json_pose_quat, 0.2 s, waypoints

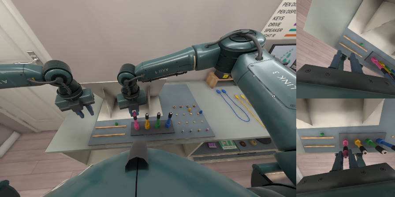R 396 37 169, 0 0 -100, 20 -98 0, 16. L 391 247 193, 3 5 -100, 33 -94 -4, 29. Base. Head -4 46. Camera 110 -6 557, 70 -5 -71, -8 -100 0
{"right": {"position": [0.396, 0.037, 0.169], "rotation": [0.000, -0.995, -0.103, 0.002], "gripper": 0.016}, "left": {"position": [0.391, 0.247, 0.193], "rotation": [0.022, -0.985, -0.168, -0.017], "gripper": 0.029}, "base": [0.000, 0.000, 0.000], "head": [-0.077, 0.795]}

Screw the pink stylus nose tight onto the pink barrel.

{"right": {"position": [0.396, 0.037, 0.168], "rotation": [0.001, -0.991, 0.136, 0.002], "gripper": 0.014}, "head": [-0.075, 0.795]}
